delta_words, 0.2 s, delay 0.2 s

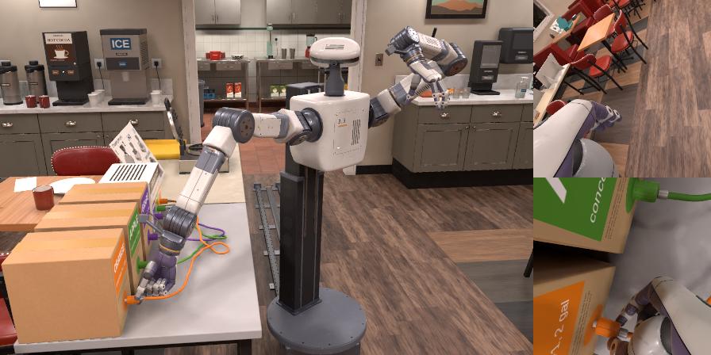R -333 686 1015, -42 50 -76, -7 82 57, 6, tips 15 32 124, 16 61 125, 7 44 66, -10 40 58, -21 40 53. L 513 265 1487, 0 100 0, -63 0 78, 96, tips 15 12 123, 21 -106 124, 4 -106 125, -13 -107 122, -28 -104 102. Base. Camera 739, 0 33 94, 100 0 0

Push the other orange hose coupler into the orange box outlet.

R right 0 close 6t504525490i505473488m500500498r499502498l500501499 L right 0 B500500500
